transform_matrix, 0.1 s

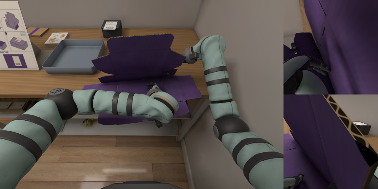R 596 -95 902, -34 47 -81, 80 61 2, 0, tips 15 64 93, 18 65 105, 7 16 89. L 519 -6 858, 44 66 -60, -80 60 7, 81, tips 13 10 103, 17 -85 105, 3 -89 106. Base. Head 0 40. Camera 184 -1 1281, 61 0 -79, 0 -100 0
right matrix: -0.501 0.795 -0.341 0.596 0.640 0.606 0.473 -0.095 0.583 0.019 -0.813 0.902; gripper: 0.000; thumb: 0.015 0.064 0.093; index: 0.018 0.065 0.105; middle: 0.007 0.016 0.089
left matrix: -0.407 -0.798 0.445 0.519 -0.450 0.598 0.663 -0.006 -0.795 0.069 -0.602 0.858; gripper: 0.081; thumb: 0.013 0.010 0.103; index: 0.017 -0.085 0.105; middle: 0.003 -0.089 0.106
base: 0.000 0.000 0.000
head: 0.002 0.699

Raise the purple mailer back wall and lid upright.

right matrix: -0.501 0.790 -0.353 0.594 0.645 0.613 0.456 -0.093 0.577 0.001 -0.817 0.891; thumb: 0.017 0.071 0.088; index: 0.017 0.052 0.103; middle: 0.004 0.030 0.101
left matrix: -0.427 -0.793 0.436 0.520 -0.441 0.603 0.665 -0.006 -0.790 0.092 -0.606 0.853; index: 0.026 -0.081 0.106
